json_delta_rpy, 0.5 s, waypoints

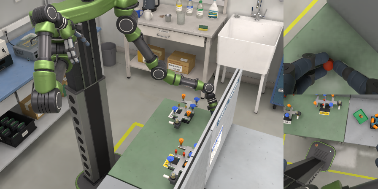R 234 -231 1605, 32 22 -92, 47 -88 -5, 126, tips 0 -75 146, 12 74 147, -12 74 147. L 562 539 872, 12 25 -96, 81 -59 -5, 6, tips 0 11 145, 12 -12 146, -12 -12 147. Base. Camera 1282 -936 2285, -55 57 -61, 74 67 -3

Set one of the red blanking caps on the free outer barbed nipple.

{"right": {"position": {"x": 0.1, "y": 0.2, "z": 0.0}}, "left": {"position": {"x": -21.8, "y": -12.8, "z": 96.0}, "rotation": {"roll": -0.1, "pitch": 0.5, "yaw": -1.1}, "grip": 0.00, "thumb": {"thumb_x": 0.0, "thumb_y": -7.1, "thumb_z": -2.9}, "index": {"index_x": 0.0, "index_y": 5.0, "index_z": -1.7}, "middle": {"middle_x": 0.0, "middle_y": 7.0, "middle_z": -2.0}}, "base": {"forward": 0.0, "left": 0.1, "turn_left": 0.0}}
